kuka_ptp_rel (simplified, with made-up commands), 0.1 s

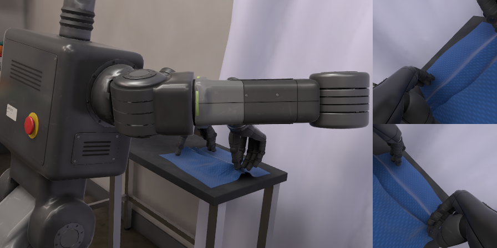R joints 108 46 -107 130 50 -69 82, 449 -121 35, 0 0 -100, 98 20 0, 0, tips 16 37 123, 21 50 125, 5 49 124, -12 47 122, -28 49 109. L joints 76 35 -76 122 39 -87 69, 465 61 15, 1 0 -100, -98 22 -1, 96, tips 15 12 123, 21 -104 125, 5 -100 126, -13 -106 121, -28 -103 103. Torso joints 192. Base. Camera -380 -809 445, 65 71 -28, 75 -66 7

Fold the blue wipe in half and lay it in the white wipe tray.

L: PTP_REL {A1 -0.16, A2 0.27, A3 -0.36, A4 1.07, A5 -2.02, A6 -0.14, A7 0.56}
L: SET_middle({middle_x -0.8, middle_y -1.6, middle_z 0.0})
